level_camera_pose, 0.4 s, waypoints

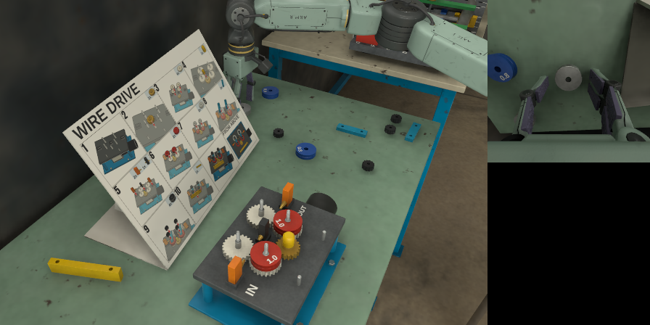R -9 615 976, 0 100 0, -56 0 -83, 69. Base. Camera 1467, 0 65 76, 100 0 0
R498654494500600500444500417069 B500500500

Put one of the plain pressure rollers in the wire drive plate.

R498657494
